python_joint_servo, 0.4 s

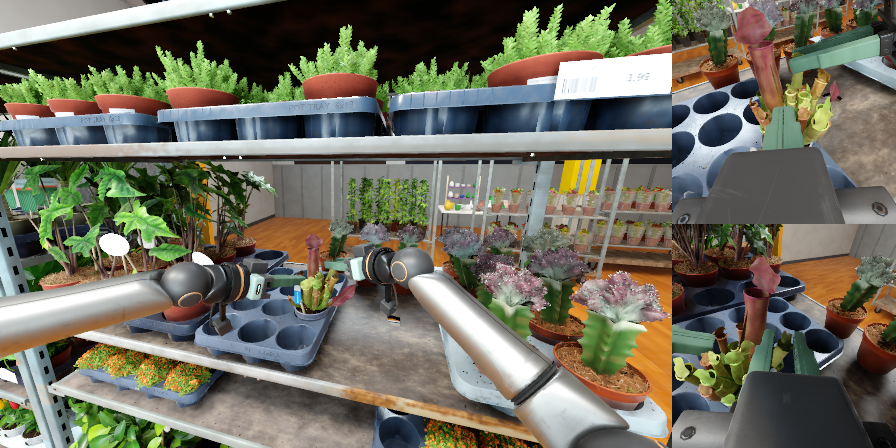R joints 84 -6 -53 50 63 -39 -4, 675 168 1278, 62 73 -27, 77 -64 1, 19. L joints 123 64 -118 104 77 -19 29, 610 232 1257, 84 -44 -31, -47 -88 0, 0. Torso joints 429. Camera 130 23 1502, 94 24 -22, 25 -97 0
right.servo_j([1.468, -0.110, -0.928, 0.865, 1.096, -0.685, -0.073])
right.gripper.move(0.019)
left.servo_j([2.150, 1.110, -2.063, 1.816, 1.338, -0.325, 0.508])
left.gripper.move(0.000)
torso.move(0.429)

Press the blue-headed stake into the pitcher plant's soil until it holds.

right.servo_j([1.469, -0.114, -0.927, 0.855, 1.103, -0.686, -0.083])
right.gripper.move(0.018)
left.servo_j([2.118, 1.115, -2.058, 1.821, 1.279, -0.309, 0.549])
left.gripper.move(0.005)
